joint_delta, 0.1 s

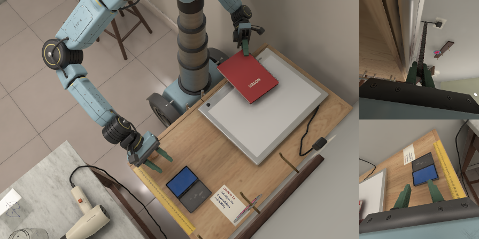R joints -33 53 16 100 -98 30 -11, 375 -486 101, 73 21 -65, 0 -95 -31, 44. L joints -36 -8 3 96 110 -54 141, 249 72 48, 74 -67 0, 0 0 100, 13. Torso joints 363. Camera 618 -536 1055, -32 20 -93, 67 74 -8

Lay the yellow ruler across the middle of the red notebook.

R607543406414398523541500 L502499502497505495495487
